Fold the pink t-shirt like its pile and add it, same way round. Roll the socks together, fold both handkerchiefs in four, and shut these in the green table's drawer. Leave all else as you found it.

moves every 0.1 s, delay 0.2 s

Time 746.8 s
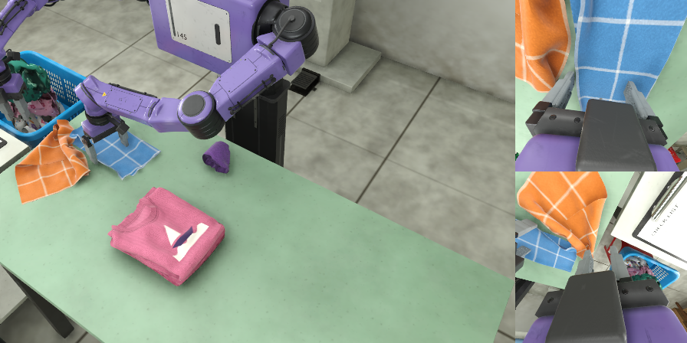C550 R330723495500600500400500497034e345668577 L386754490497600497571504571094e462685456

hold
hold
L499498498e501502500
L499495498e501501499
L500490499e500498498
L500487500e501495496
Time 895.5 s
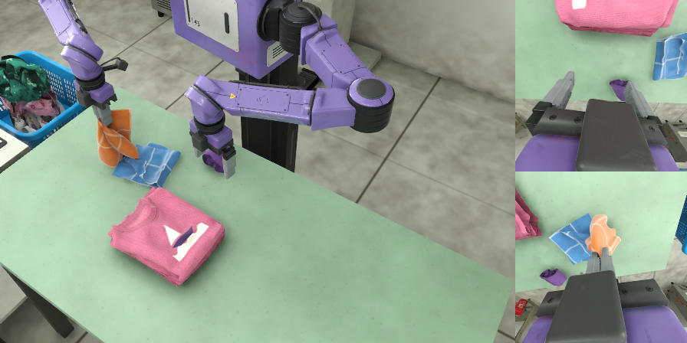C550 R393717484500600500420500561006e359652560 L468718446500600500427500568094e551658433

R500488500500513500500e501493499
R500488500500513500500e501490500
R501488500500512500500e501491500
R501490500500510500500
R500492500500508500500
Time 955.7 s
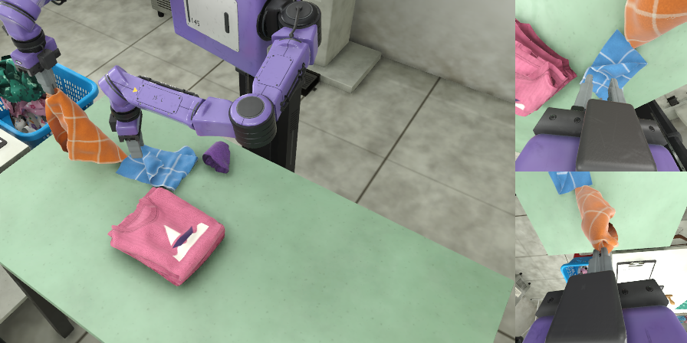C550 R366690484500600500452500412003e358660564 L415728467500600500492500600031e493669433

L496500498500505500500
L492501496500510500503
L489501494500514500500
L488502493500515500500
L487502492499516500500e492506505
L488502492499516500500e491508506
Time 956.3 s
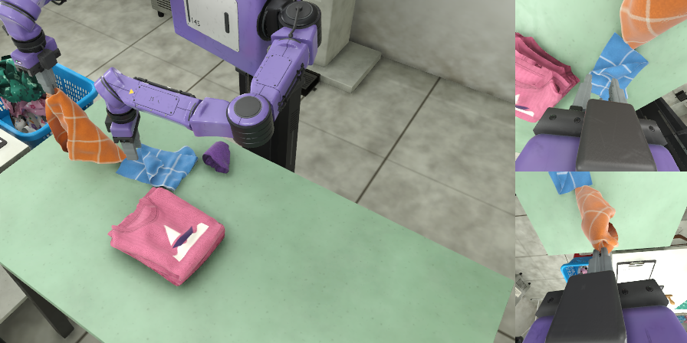C550 R366690484500600500452500412003e358660564 L412728465500600501507499600034e490669434

L488503493500516500500
L488503492500516500503
L487504492500516500500
L487504491499516501500
L487504491500515501500
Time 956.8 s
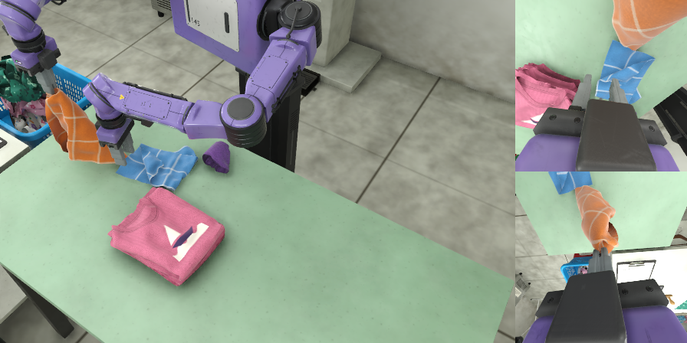C550 R366690484500600500452500412003e358660564 L406729462501600500532499595037e486672436

L488504491500515501500e493508506
L489504492500515500500e492508507
L489505492499516500503e492507507
L488505492499515500500e492505507
L489505492500514500503
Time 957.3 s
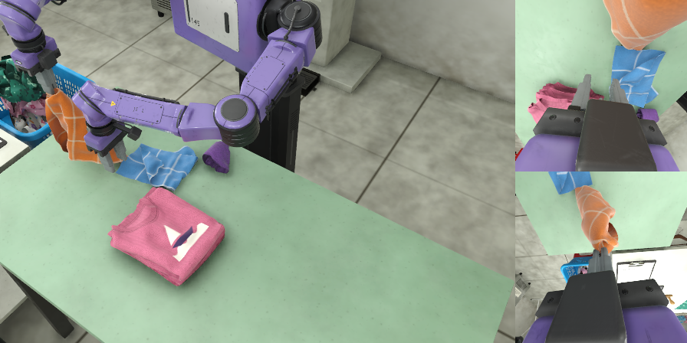C550 R366690484500600500452500412003e358660564 L401731458500600500554500584039e483675439

L490505492500514500500
L490505491500513501500
L490505492500513501500
L491505492500512501500
L492505493500511500500
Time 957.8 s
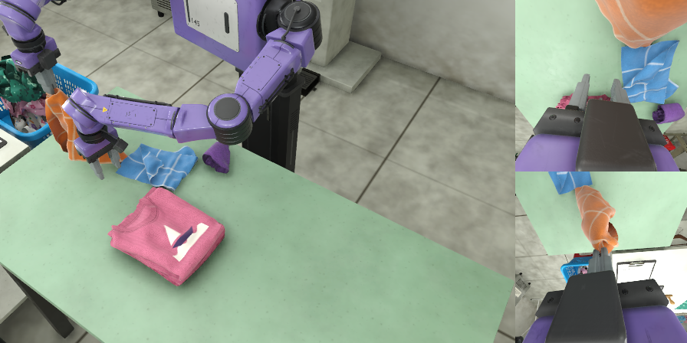C550 R366690484500600500452500412003e358660564 L396734454500600500571500570042e479676442

L493506493499510500503
L494505493499510500500e495505506
L494505494500509501500
L495505495500508500500
L496505495500506500500
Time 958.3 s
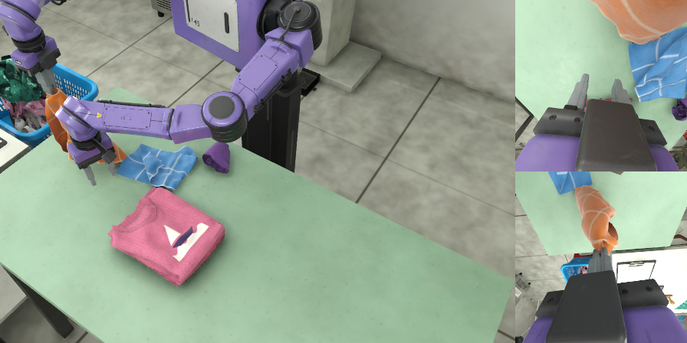C550 R366690484500600500452500412003e358660564 L393736451500600500582500558045e476678445

L497503497
hold
hold
hold
L507499504500498501500
L514498509500495500500
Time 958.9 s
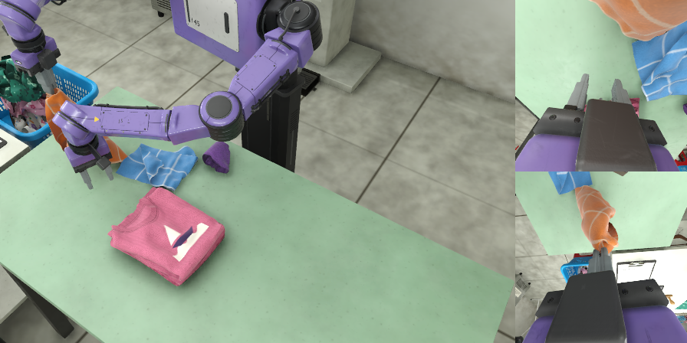C550 R366690484500600500452500412003e358660564 L391738450500600500585499553045e475678446

L522497514500491500500e520502486
L526495516500489500500e522501485
L530495519500487500500e524502485
L532495521500486499500
L532495521500486499500
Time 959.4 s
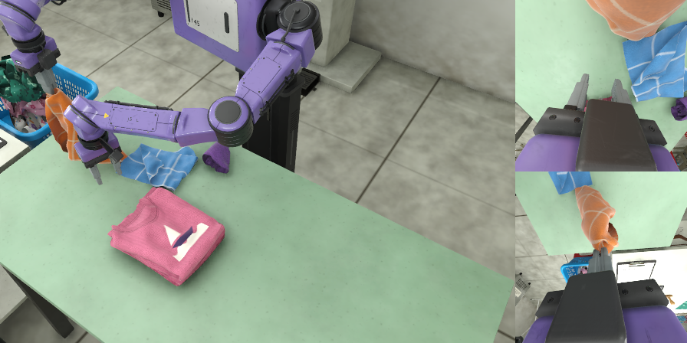C550 R366690484500600500452500412003e358660564 L399736454499600500578501562045e484678440

L530495520501487499500
L526496517501489499500e519497490
L521497513501491499500e514498493
L514499508e509500496
L507499504500497499500e505500498
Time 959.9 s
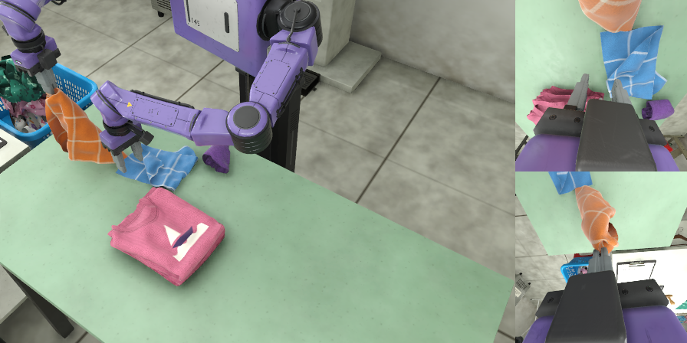C550 R366690484500600500452500412003e358660564 L412734463499600500565500576045e492677435

hold
hold
hold
hold
R502500500500499500500 L502500500 B501500498
R505500501 L505500502 B504500495
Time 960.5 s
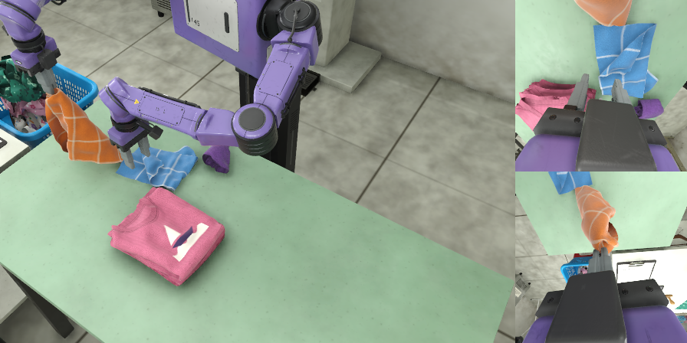C550 R366690484500600500452500412003e358660564 L415734464500600500562500579045e493677435

R508500502 L508500504500499500500 B507500492
R509500503500499500500 L510500505 B510500489
R512500503500498499500 L513500505500498500500 B513500486
R515500502500498499500 L516500505500498500500 B514500484
R517500501500497500500 L518500505500497500500 B515500483
